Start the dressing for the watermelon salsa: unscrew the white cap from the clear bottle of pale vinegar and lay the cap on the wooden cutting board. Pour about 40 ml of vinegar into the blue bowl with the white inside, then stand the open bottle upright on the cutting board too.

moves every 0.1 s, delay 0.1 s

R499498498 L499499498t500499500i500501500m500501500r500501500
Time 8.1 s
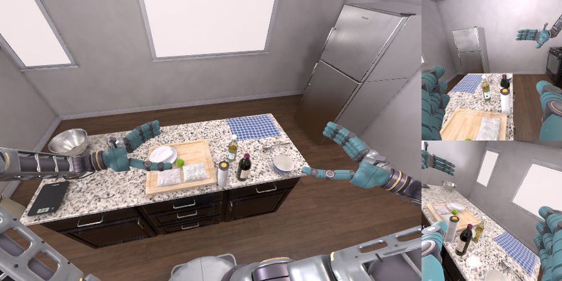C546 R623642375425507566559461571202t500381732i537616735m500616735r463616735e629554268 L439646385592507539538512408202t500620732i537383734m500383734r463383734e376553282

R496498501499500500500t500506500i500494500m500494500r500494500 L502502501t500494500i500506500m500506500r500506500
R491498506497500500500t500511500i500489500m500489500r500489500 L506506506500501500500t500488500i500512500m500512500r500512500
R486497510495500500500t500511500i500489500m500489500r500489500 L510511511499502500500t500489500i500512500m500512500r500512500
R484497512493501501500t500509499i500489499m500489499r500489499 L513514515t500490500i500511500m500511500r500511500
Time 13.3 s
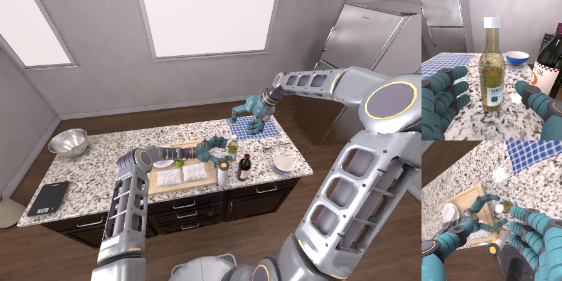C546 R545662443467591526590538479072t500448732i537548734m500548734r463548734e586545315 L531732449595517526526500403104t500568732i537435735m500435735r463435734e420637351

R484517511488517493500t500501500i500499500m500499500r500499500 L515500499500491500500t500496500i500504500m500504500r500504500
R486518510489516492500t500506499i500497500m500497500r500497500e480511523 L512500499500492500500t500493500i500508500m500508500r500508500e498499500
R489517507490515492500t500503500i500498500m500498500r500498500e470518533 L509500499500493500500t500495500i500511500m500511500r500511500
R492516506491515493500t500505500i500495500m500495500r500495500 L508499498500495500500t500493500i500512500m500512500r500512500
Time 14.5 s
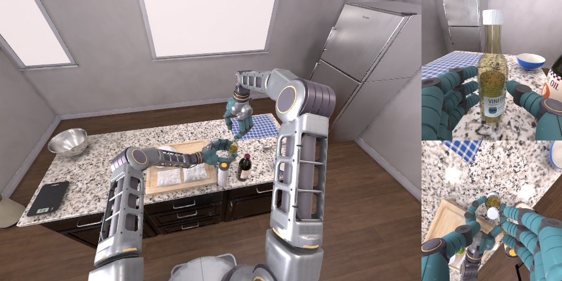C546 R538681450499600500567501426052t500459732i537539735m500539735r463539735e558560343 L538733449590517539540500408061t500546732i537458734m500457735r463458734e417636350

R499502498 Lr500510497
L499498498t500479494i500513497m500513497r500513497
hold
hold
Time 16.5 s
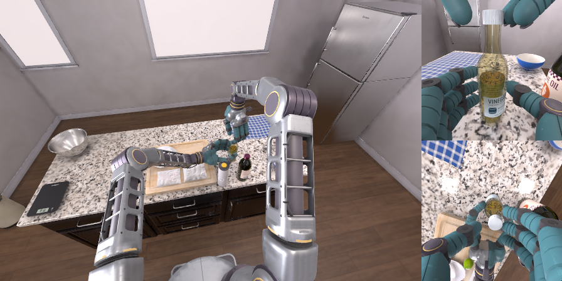C546 R537695451500600500553500415043t500464732i537534735m500534735r463534735e554566348 L538733449590517539540500408060t500546732i537459734m500457734r463459734e417636350

Rt500505500i500495500m500495500r500495500
Rt500506500i500495500m500499500r500495500
Ri500495500r500495500
Rt500505500i500495500r500495500
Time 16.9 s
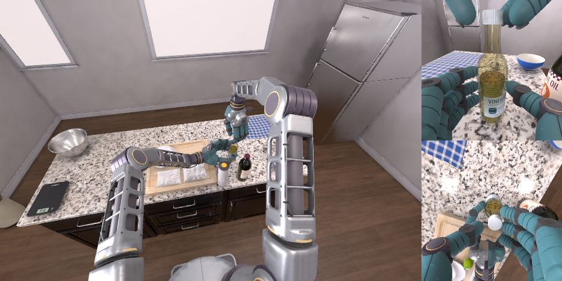C546 R537695451500600500553500415036t500469732i537529735m500533735r463529735e554566348 L538733449590517539540499408060t500546732i537459734m500457734r463459734e417636350

Rt500506500i500495500r500495500
Rt500506500i500495500r500495500
Rt500505500i500495500r500495500
Rt500505500i500495500r500495500
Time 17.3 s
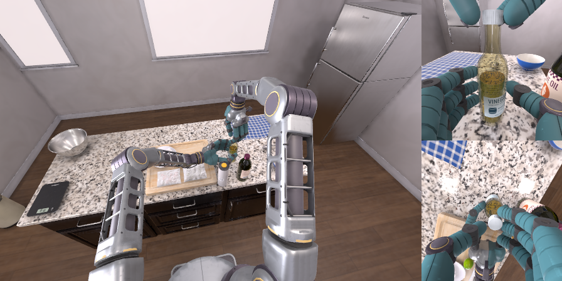C546 R537695451500600500553500415030t500475732i537523735m500534735r463523735e554566348 L538733449590517539540499408060t500546732i537459734m500457734r463459734e417636350

Rt500505500i500495500r500495500
Rt500505500i500495500r500495500
Rt500505500i500495500r500495500
Rt500505500i500495500r500495500
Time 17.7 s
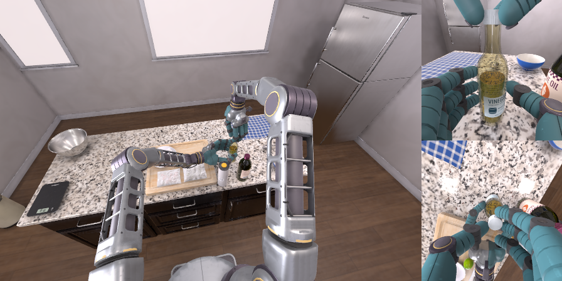C546 R537695451500600500553500415026t500480732i537518735m500534735r463518735e554566348 L538733449590517539540499408060t500546732i537459734m500457734r463459734e417636350

Rt500500499i500494500r500495500
Ri500494500r500494500
Rt500499499i500493499r500494499
Rt500506498i500498498m500497499r500499499
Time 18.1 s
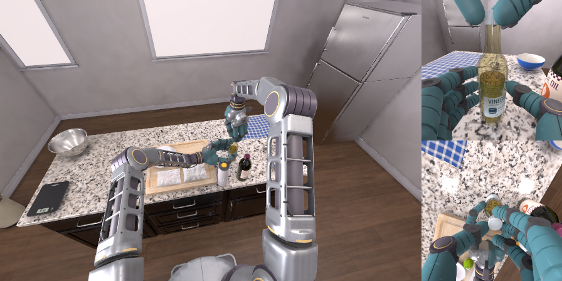C546 R537695451500600500553500415026t500479732i537513735m500534735r463511735e554566348 L538733449590517539540500408060t500546732i537459734m500457734r463459734e417636350

Rt500514495i500496497m500493498r500497498
Rt500520492i500494497m500490497r500494497
Rt500516494r500495498
Rt500513495i500495498r500498499
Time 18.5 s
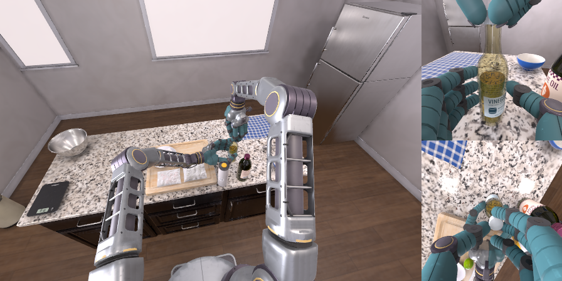C546 R536695451500600500553500415022t500484731i537511734m500534735r463506732e554566348 L538733449590517539540500408060t500546732i537459734m500458734r463459734e417636350

L499498499500500500500
Rm500488497
hold
L499498498
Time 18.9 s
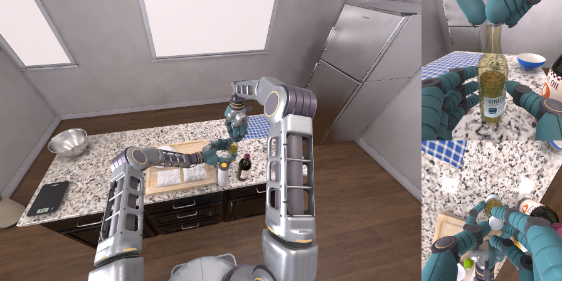C546 R537695451500600500553500415022t500484731i537511734m500534735r463506732e554566348 L538732449590517539540500408060t500546732i537459734m500458734r463459734e417635350

R499498498500499500500
R499498498500494500500
R500498497500489500500
R500498496500483500500e507506504
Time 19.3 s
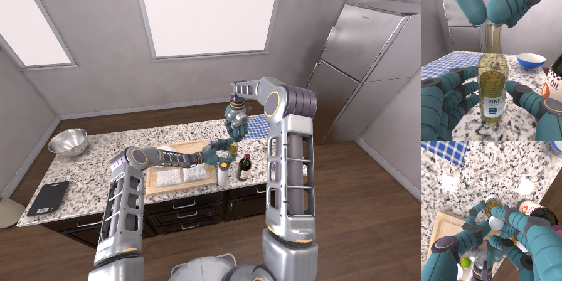C546 R537695451500600500560500420022t500484731i537511734m500534735r463506732e555566348 L538732449590517539540500408060t500546732i537459734m500458734r463459734e417635350

R500498496500478500500t500513495i500495498m500488497r500499500e509506504
R501498496500471500500t500515493i500493497m500487496r500498499e510506503
R502497496500464500500t500517493i500491497m500486496r500497499e512507503
R503498496500457501500t500515493i500492497
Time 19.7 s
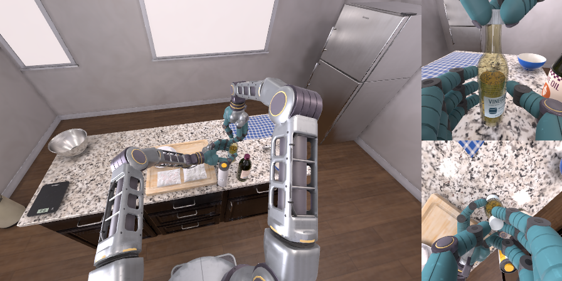C546 R537696450501600500587499451021t500485731i537512734m500534735r463505731e560567348 L538733449590518540541500409060t500546732i537459734m500458734r463459734e417635350

R504498496500451501500t500516493i500492497
R505498496500448501500t500517492m500485495r500499499
R505498497500448501500
R505498499500449500500
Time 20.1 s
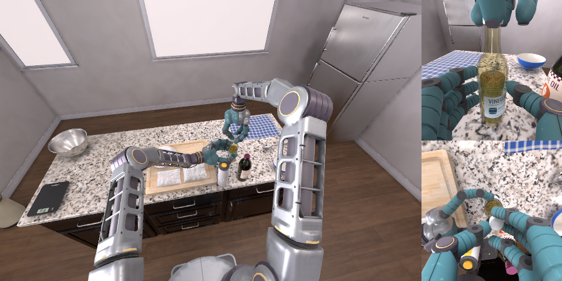C546 R539695449500600500594500534021t500485731i537511734m500534735r463503730e567568347 L538733450590518539540499408060t500546732i537458735m500458734r463459734e418635351

R505498501500449500500e516515506
R505498502500449501500
R505498502499450501500
R503498503500450500500
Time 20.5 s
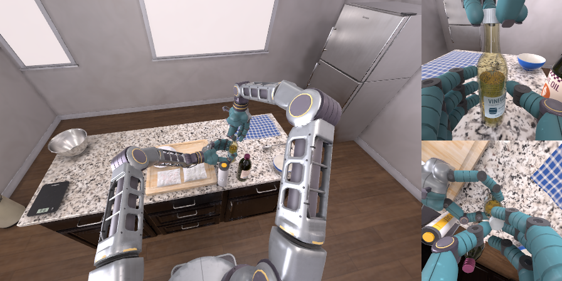C546 R541695449500600500552500585021t500485730i537511734m500534735r463503730e574571348 L538733450590518539540498408060t500546731i537458735m500458734r463459734e417635351

R502498504500451500500
R501498505500452500500 L500499497
R500498506500452500500e509521510
R499498505500451500500 Li500514496m500513497r500511498
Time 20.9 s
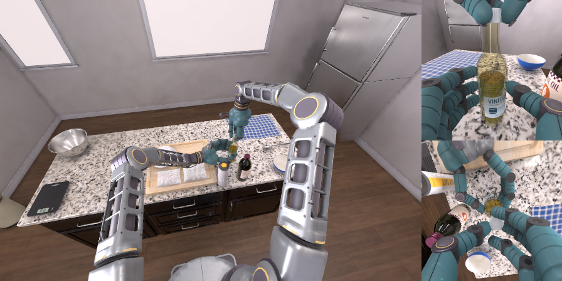C546 R543695451500600500481500598021t500485731i537511734m500534735r463503730e579576349 L537733450590518539540498409060t500546731i537458735m500457734r463459734e417635350

R499499506500452500500
R497498505500452500500
R495498505500452500500
R494499504501452500500
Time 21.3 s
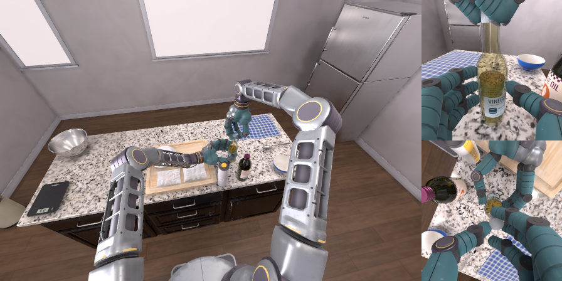C546 R542695453500600499420500560020t500485731i537511734m500534735r463503730e581581351 L537733450590517539540498408060t500546731i537458734m500457734r463459734e417635350

R494498504501452500500e503519509
R493498503501451500500
R493499502500450500500
R492498501500449500500t500516493m500484495
